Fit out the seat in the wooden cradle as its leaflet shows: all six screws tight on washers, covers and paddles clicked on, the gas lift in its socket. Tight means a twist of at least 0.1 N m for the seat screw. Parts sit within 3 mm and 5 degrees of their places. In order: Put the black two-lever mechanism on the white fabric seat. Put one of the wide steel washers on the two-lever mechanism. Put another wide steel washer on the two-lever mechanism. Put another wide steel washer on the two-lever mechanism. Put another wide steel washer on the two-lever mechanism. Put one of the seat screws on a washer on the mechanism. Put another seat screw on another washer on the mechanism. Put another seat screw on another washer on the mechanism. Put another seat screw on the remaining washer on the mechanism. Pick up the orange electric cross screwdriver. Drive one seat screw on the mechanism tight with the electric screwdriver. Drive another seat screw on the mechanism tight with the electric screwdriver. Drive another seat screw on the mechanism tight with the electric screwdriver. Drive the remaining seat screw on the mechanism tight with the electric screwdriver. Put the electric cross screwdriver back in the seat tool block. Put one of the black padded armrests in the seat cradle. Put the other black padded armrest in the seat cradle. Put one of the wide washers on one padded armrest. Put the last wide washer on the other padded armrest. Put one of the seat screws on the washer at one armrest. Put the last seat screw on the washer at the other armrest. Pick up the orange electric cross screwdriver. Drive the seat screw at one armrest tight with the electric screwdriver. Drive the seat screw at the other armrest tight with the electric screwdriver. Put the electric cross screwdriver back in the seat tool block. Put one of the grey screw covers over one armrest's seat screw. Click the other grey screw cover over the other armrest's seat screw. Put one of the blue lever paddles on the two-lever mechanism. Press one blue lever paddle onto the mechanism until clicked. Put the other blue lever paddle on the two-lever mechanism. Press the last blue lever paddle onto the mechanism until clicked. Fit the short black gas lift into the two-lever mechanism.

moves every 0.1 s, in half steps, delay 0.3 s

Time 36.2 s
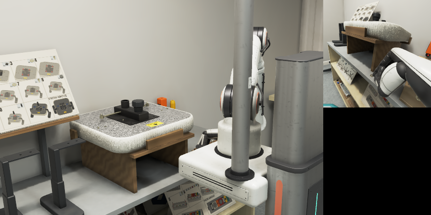C517 R541687649451580466414463536000t530563614i525566676m509562606r486557594l468555585e591552634

hold
R500498497
R497500498
R488508499
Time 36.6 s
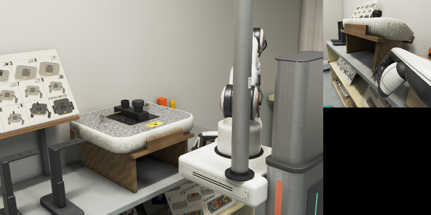C517 R538688648451580466414463536000t530563614i525567677m509562606r486557594l468555585e589553635

R481516499
R480522498
R482524497
R490520497
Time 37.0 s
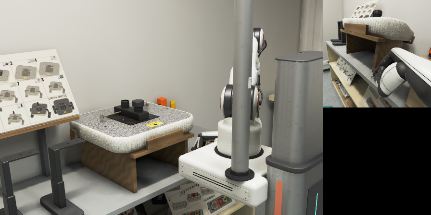C517 R537689648451581467414463536000t530563614i525568677m509562606r486557594l468555585e589553635

R496512499
hold
R501502498502500501500
Ri499501500
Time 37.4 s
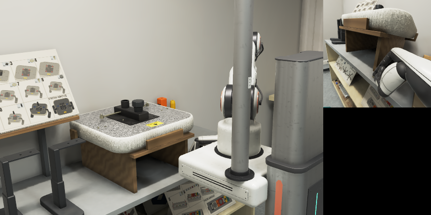C517 R533694648451580466414463536000t530563614i525568677m509562606r486557594l468555585e587558638

hold
R502502501
R507502507i499502501
R512500514
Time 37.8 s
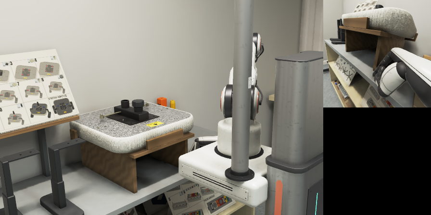C517 R533694648450580467415462536000t530563614i525568677m509562606r486557594l468555585e588558638

R519502518
R521502522
R521500522i500498500
R521500522
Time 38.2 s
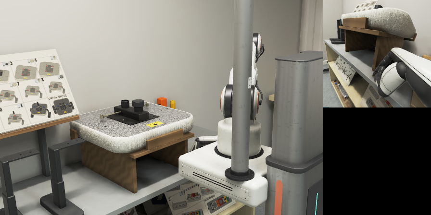C517 R534694650450580467415462536000t530563614i524569677m509562606r486557594l468555585e588559638

R520500520
R521500522
R521500522
R519502521
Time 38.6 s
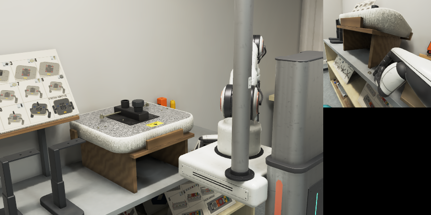C517 R540695655450580467415462536000t530563614i524568677m509562606r486557594l468555585e591561639

R519502521
R521500522
R521500522
R520502520i500501500
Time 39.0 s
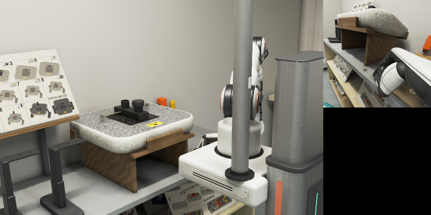C517 R544695660450580466415462536000t530563614i524568677m509562606r486557594l468555585e593563639

R517502517
R512500514
R505500506i499503501
hold
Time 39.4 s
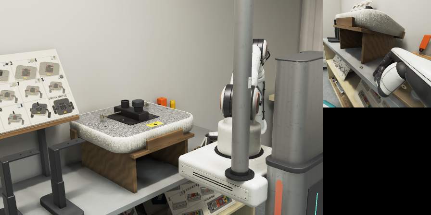C517 R548695665450580466415462536000t530563614i525567677m509562606r486557594l468555585e594565639

hold
hold
R495492497500498500500i499503501
R490486493502494501500
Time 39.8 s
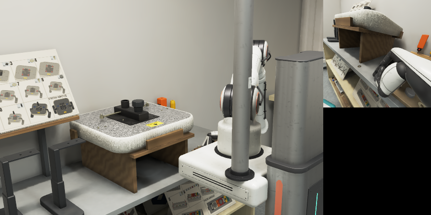C517 R550695667450580466415462536000t530563614i525567677m509562606r486557594l468555585e595566639

R478484482502490504500i500501500
R469484468503486507500i500499500
R456488454503480510500
R447492447502478511500
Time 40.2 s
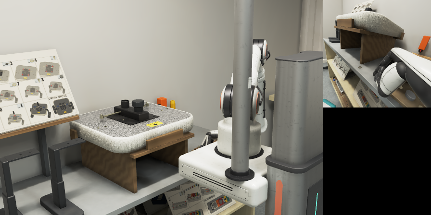C517 R549693666451580466414461533000t530563614i524570677m509562606r486557594l468555585e594565639

R446498449500480510500i500499500
R454500457501486508500
R468504470501492506500
R481504482
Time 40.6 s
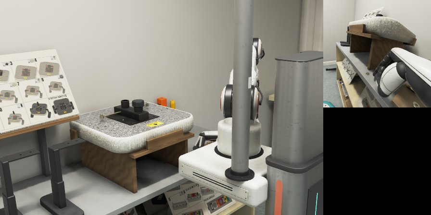C517 R539691656451578460413455519000t530563614i524569677m509562606r486557594l468555585e589564640

R493502490
hold
hold
hold
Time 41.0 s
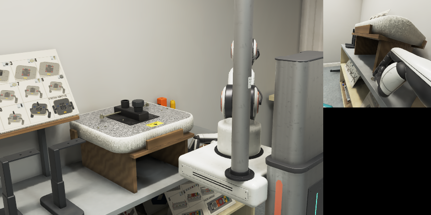C517 R533692650451576458413452515000t530563614i525567676m509562606r486557594l468555585e585564642

R498502499
R498506499
R500510497
R500510497
R500508497
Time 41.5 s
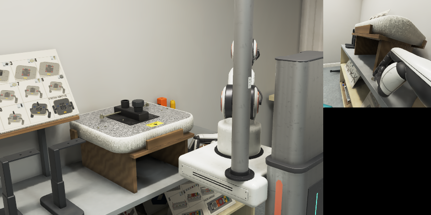C517 R533692650451576458413452515000t530563614i525567676m509562606r486557594l468555585e585565642

R500506497
hold
R498500499
hold
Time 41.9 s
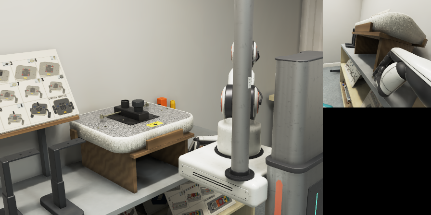C517 R533694650451576458413452515000t530563614i525567676m509562606r486557594l468555585e585567643

hold
Ri500502501
R500500497
R501502498
R507502505
R512500511
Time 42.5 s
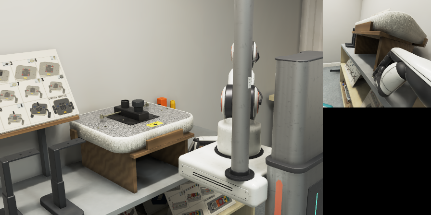C517 R532695650451576458413452515000t530563614i525568677m509562606r486557594l468555585e585567643

R517500517i500499500
R518500520
R519500521
R520500520i499499500
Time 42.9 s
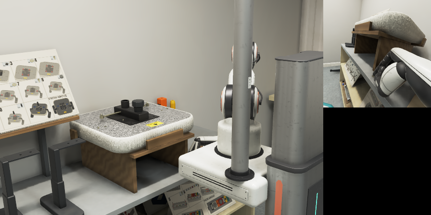C517 R534695651451576458413452515000t530563614i525570677m509562606r486557594l468555585e586568643

R520500520
R519500518
R519500521i500497499
R519500521i499500500
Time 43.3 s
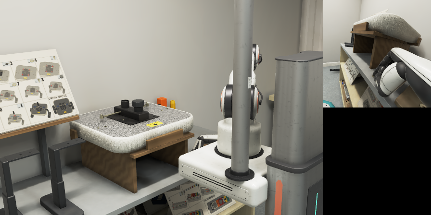C517 R539695656451576458414452515000t530563614i524568677m509562606r486557594l468555585e588570643

R520500520i500499500
R520500520i500498499
R519500518
R519500518
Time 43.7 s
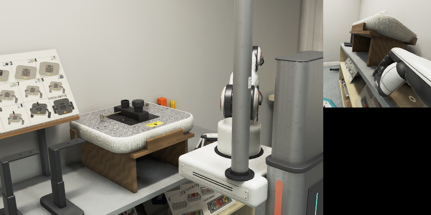C517 R544695661451576458414452515000t530563614i524569677m509562606r486557594l468555585e590573643

R517500517i499501500
R514502515
R507502507i499502501
hold
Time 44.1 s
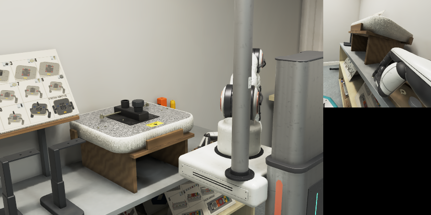C517 R547695665451576458414452515000t530562614i525565676m509562606r486557594l468555585e592575643

Ri499503501
hold
R498498499
R500490497
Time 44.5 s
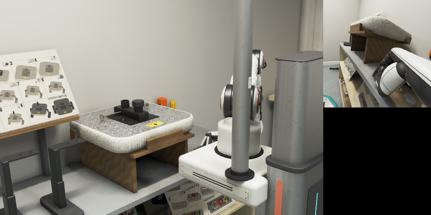C517 R549695667451576458413452515000t530563614i524568677m509562606r486557594l468555585e592576644

R501484496501500498500
R502482497505502493500
R501482496508502489500i500499500
R499482494514504483500
R497482493518504478500
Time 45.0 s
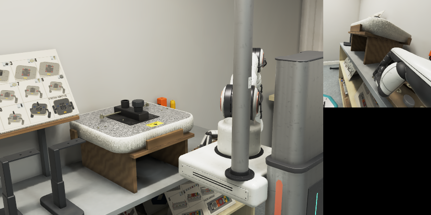C517 R549693667452577458413453515000t530563614i524569677m509562606r486557594l468555585e592574643

R497482493520506475500
R497486493521506473500
R499488492521506473500
R497488493521506473500
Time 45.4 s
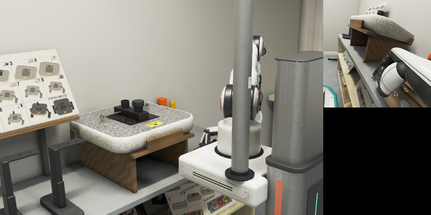C517 R550690667462587469408464513000t530563614i524568677m509562606r486557594l468555585e590561639

R497488493523504475500
R496488492520504475500
R497490490519504477500
R497492493517504480500
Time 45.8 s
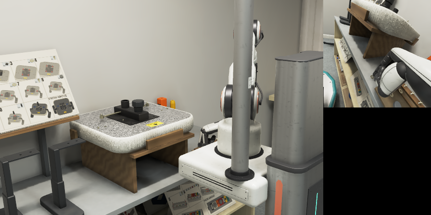C517 R550688666481597488402483513000t530563614i524568677m509562606r486557594l468555585e583542629

R498494496511502488500
R500496497507502493500
hold
R500498497501500498500
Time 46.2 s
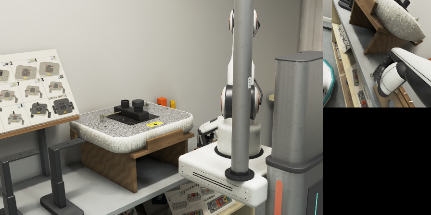C517 R550687666494600499401494515000t530563614i524568677m509562606r486557594l468555585e579534623

hold
hold
Ri500501500
Rt499501511i498512504
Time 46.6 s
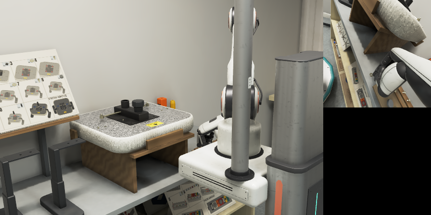C517 R550687666496600501401496515000t530563614i524568677m509562606r486557594l468555585e577532621

Rt497490540i497536507
Rt494457560i497563503l501500500
Rt492425547i497560497
Rt494434520i500537495l502500500
Rt498467501
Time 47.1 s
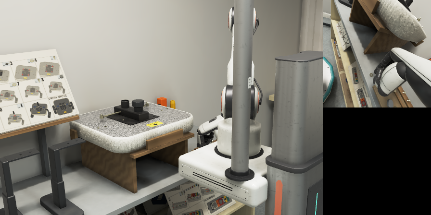C517 R550687666496600501401496515010t527552656i521605683m509562606r486557594l468555584e577532621

Rt500488497i501512497
hold
hold
hold
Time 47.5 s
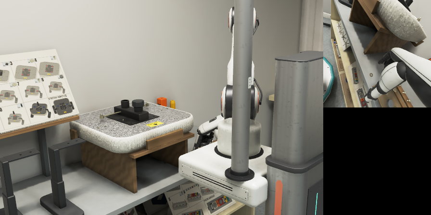C517 R550687666496600501401496515093t522488676i521643678m509562606r486557594l470555585e577532621

hold
Rt500506502i500494502
Rt500511502i500487502
Rt500516501i500483501
hold
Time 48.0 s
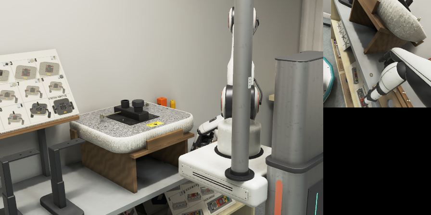C517 R550687666496600501401496515098t522485675i521647677m509562606r486557594l470555585e577532621

Rt500509499i500491499
Rt500510500i500489500
Rt500513500i500486500
Rt500513500i500486497
